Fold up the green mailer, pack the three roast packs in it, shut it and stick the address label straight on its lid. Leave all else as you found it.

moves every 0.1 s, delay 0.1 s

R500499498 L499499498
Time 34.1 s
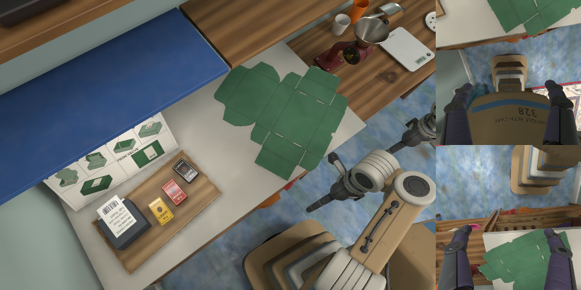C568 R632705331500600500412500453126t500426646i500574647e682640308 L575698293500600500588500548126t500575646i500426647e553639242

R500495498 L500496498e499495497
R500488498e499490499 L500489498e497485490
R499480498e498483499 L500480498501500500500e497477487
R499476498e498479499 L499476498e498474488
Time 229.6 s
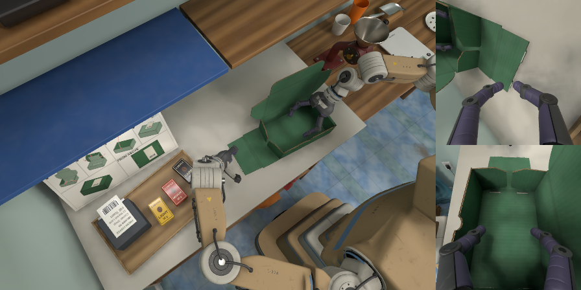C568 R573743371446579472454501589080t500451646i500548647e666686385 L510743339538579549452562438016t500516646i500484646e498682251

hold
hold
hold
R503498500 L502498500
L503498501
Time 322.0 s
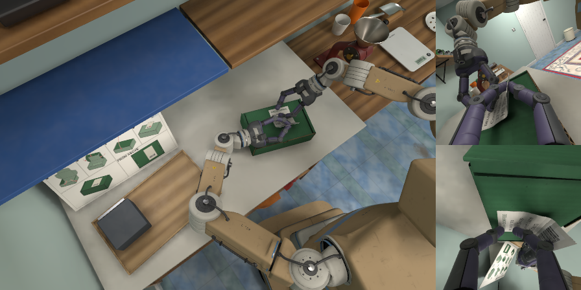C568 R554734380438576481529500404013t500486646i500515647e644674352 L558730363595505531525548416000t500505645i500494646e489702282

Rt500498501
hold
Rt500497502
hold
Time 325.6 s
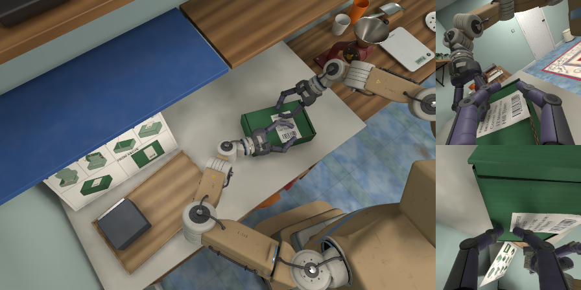C568 R555734380437576482529501404015t500484646i500515646e644675352 L560726354595505531525549416026t500522646i500479646e485700276

R502507500t500504500i500496500
R502507500t500505500i500495500
R502507499t500506500i500494500
R502507499
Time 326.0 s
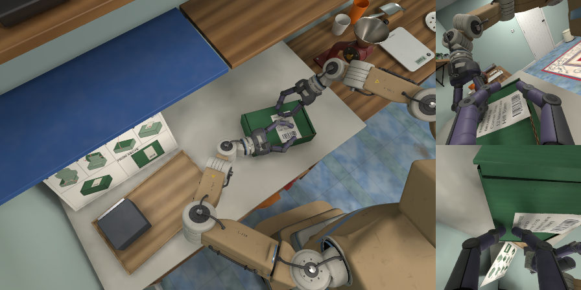C568 R554734381437576482529501404008t500488646i500513647e644675352 L560727355595505531525548416026t500522646i500479646e485700276

R502507499t500505500i500494500
R502507498t500505500i500494500
Rt500505498i500491496
Rt500515492i500477487
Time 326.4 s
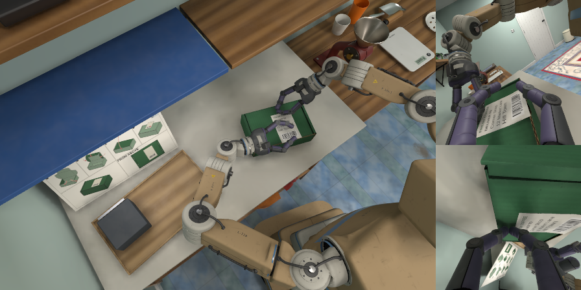C568 R554734383437576482529501404000t500494646i500508648e642676351 L560726354595505531525548416026t500522646i500479646e485700276

R503507496t500525485i500465476
Rt500526484i500464475
Rt500525485
L502498499501500501500t500496500i500504500
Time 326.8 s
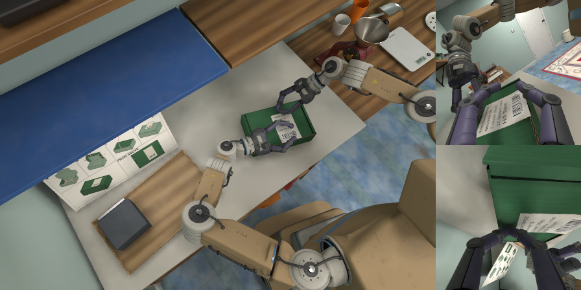C568 R554734383437576482529501404000t500495645i500505646e642677351 L560726355595505531525548416026t500522646i500479646e485699276

Ri500466476 L501500496503497505500t500494498i500508498
L500502492506494510500t500497500i500503500
L500502490508493512500t500493498i500509497
Rt500519489i500473483 L500502490508493513500t500501501i500499501
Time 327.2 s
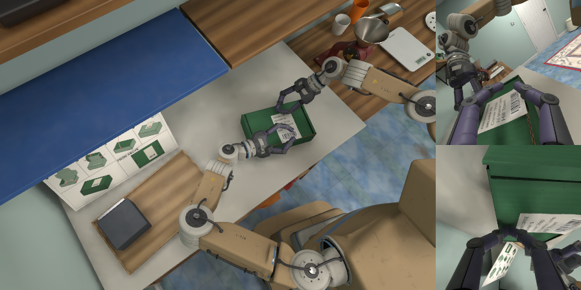C568 R554734383437576482529501404000t500495645i500505646e642677351 L560728352591513538524558422015t500516645i500485646e482695271

Rt500513493i500481489 L500503491507493513500e495486487
Rt500506497i500491496 L500504491507493513500t500503501e496487488
Rt500501499i500499499 L500504492507493512500
Rt500509495i500486492 L499505493507492512500
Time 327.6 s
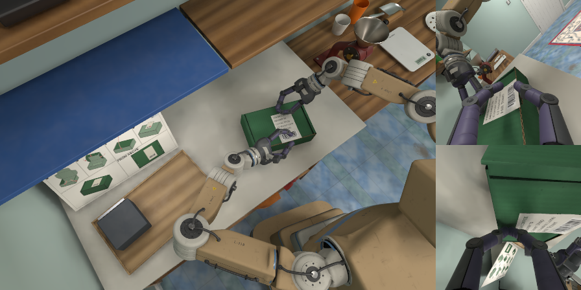C568 R554734383437576482529501404000t500494645i500505646e642677351 L559730349584523549521569431017t500517646i500484646e480691266

Rt500519489i500473482 L499506495507492512500
Rt500524485i500467476 L499508496507491512500
Rt500524486i500467477 L499508497506491511500
Rt500524486 L499507498505491509500
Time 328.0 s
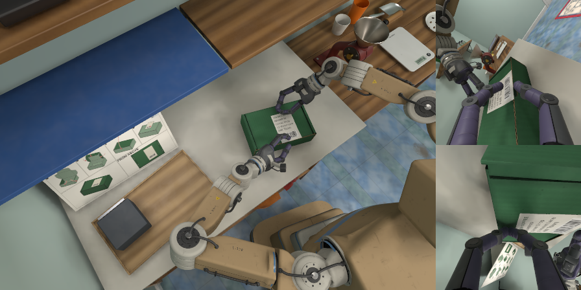C568 R554734383437576482529501404000t500494644i500505645e642677351 L558734348572531562516579441017t500517646i500484646e479690261

L500504499504494506500
Rt500499502i500500502 L501502499
L501500499
Ri500500502
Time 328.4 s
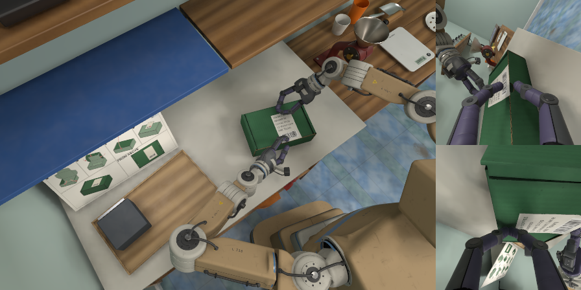C568 R554734383438576482529501404000t500494645i500506646e642677351 L557736348565533568514583446017t500517646i500484646e479691259

Rt500505497i500490495
Rt500515491i500476485
Rt500524485i500465474
Ri500465476 L500498503
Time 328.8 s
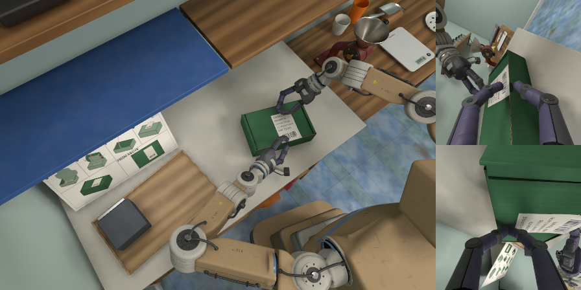C568 R554734382438576482529501404000t500494644i500505645e642677351 L557736348565533568515583446017t500517646i500484646e479691259

Rt500523487 L498498506
L498498506
L500497504
L501495503
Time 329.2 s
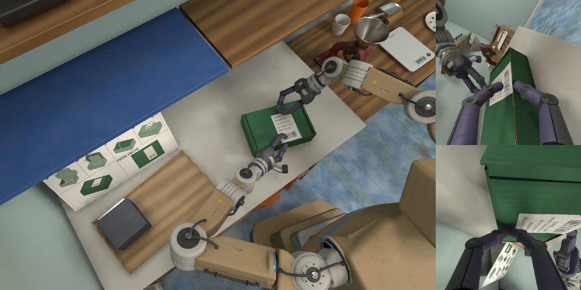C568 R554734383438576482529501404000t500494644i500504645e642677351 L556736350566533568514583446017t500518646i500484646e479691260

L501493503
L502492503
L503491503501499500500t500496499
L505492504t500495499
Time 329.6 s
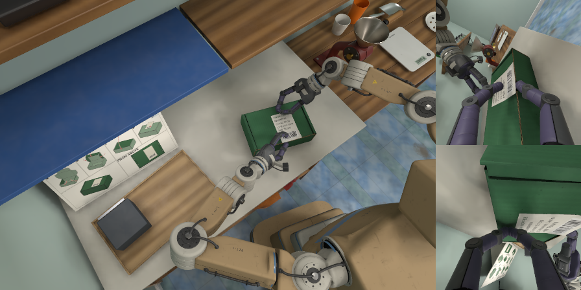C568 R554734383438576482529501404000t500494644i500504645e642677351 L556733351565533568515583446019t500519646i500484646e479690261

L507494504t500499500
L508494505
L508495507
L507496508
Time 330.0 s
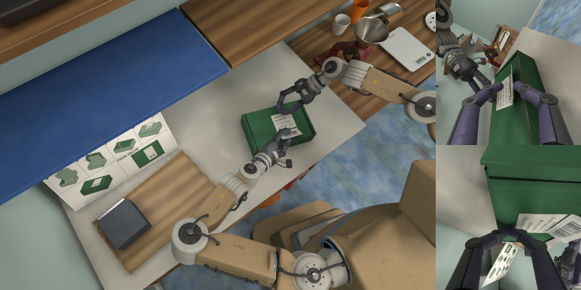C568 R554734383438576482529501404000t500494644i500504645e642677351 L559731353565533568515583446017t500517646i500484646e480689263

L506497508e504494513
L505498505e503496509
hold
hold
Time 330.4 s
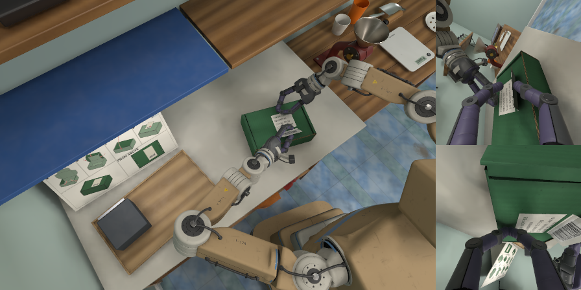C568 R554734383438576482529501404000t500494644i500504645e642677351 L561730356565533568515583446017t500517646i500484646e481687268

hold
hold
hold
R505498496499501499500t500519490i500472482 L501499499499500500500t500495500i500505500
R508492496499502499500t500515493i500477487 L501499499498500500500
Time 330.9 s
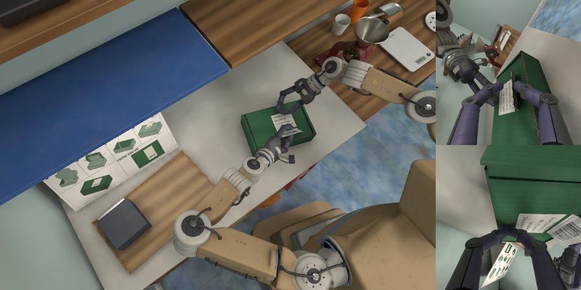C568 R554734383438576482529501404000t500494644i500504645e642677351 L561730356565533568515583446017t500517646i500484646e481687268

R515489496t500513494i500480489 L502499499496500499500t500495500
R525490494t500511495i500483491 L502500499495500499500t500495500i500505500
R535494489t500510496i500484492 L502500499494500499500t500495500i500505500
R540497484t500509496i500486493e544480511 L501500499494500499500t500495500i500505500
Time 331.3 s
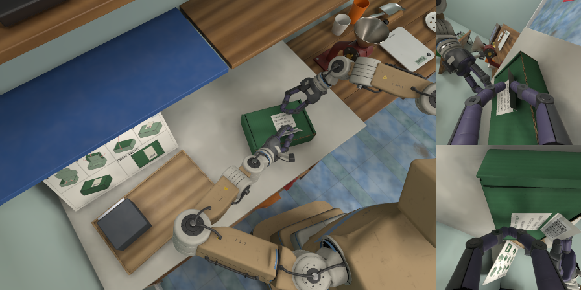C568 R560731381438576483527500404000t500494645i500505646e651670354 L561731356566536567516580442006t500511646i500489647e481686268

R534501484t500508497i500487494e535487507 L501500499494500499500t500495500i500505500
R523504487i500488494 L501500499495500498500t500498499i500503499
R513506492 L501500499496500498500t500495497i500508496
R506507496t500501499i500497498 L501500500497500500500
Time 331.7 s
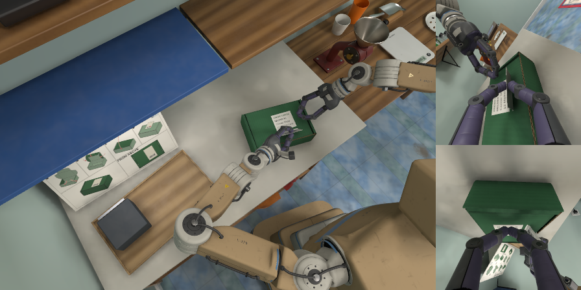C568 R573732375438576483527500404000t500493646i500505646e667664358 L561732356566540563518574435000t500507647i500492647e481685269

R503507498
R501505499
R501503499 L501499499500500500500t500495498i500507497
Rt500504498i500492496 Lt500494498i500508497
